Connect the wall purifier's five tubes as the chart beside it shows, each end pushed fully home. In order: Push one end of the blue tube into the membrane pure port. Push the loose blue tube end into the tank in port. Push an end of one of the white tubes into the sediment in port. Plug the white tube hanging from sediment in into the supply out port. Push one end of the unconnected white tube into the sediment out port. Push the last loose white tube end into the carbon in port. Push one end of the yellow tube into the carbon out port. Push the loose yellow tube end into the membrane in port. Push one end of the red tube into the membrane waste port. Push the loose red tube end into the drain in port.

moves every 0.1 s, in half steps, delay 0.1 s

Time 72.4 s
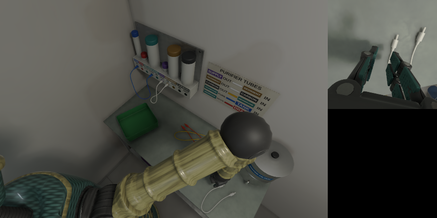C555 R562773298504600502528501404030e544595292

R514512472
R505504487497502499500
hold
hold
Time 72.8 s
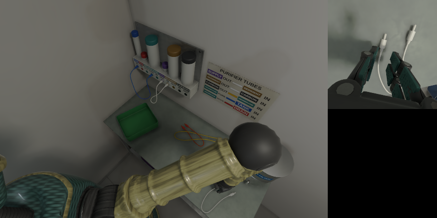C555 R565775294504600501526500404030e546597290

hold
hold
hold
hold
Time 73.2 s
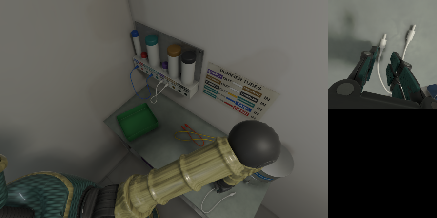C555 R564774294504600501526500404030e545597290

R496500502
hold
hold
R502500499
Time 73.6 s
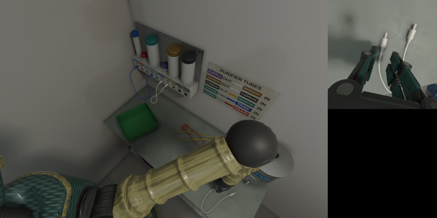C555 R563774294504600501526500404030e546597291

hold
R500504500
R498510501502498499500
R498522501502496499500
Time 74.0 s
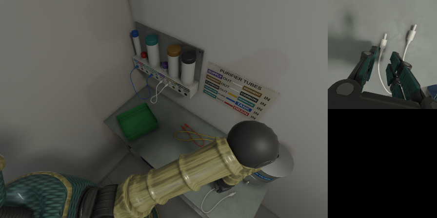C555 R564776295504600501527500404030e547598290

R501534502502494499500
R503542501500494500500
R502542504
R502534504500498500500
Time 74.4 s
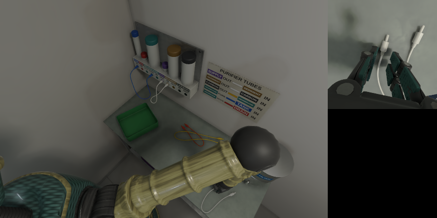C555 R565784295504600502530501405030e551607291

R498524501
R496514500
R496504500
hold
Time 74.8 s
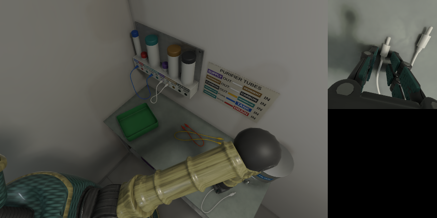C555 R565787295504600502531501405030e553609291

hold
R496504500500500500490
R497504499500500500490
R499504498500500500472
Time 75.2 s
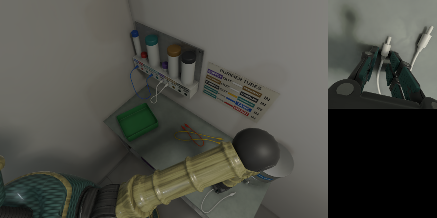C555 R564787295504600502531501405019e553610291

hold
hold
hold
hold
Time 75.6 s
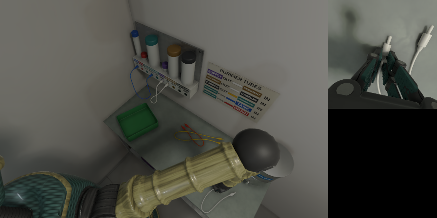C555 R565787295504600502531501405013e553610291

hold
R500496500
R500486500
R494466507
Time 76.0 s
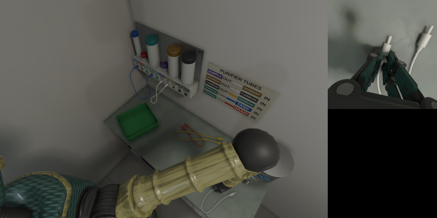C555 R565787295504600502531501405013e553609291

R483444516500498500500
R464434533499494498500
R445436555499492498500
R432442569500492500500
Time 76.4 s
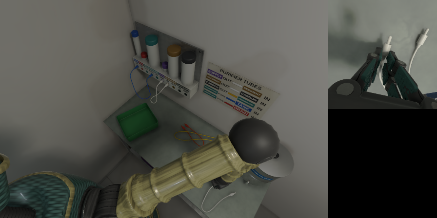C555 R559775302504600502534500406013e543596297

R429446573500490500500
R429446573502490499500
R431448572502492499500
R434450573502492499500
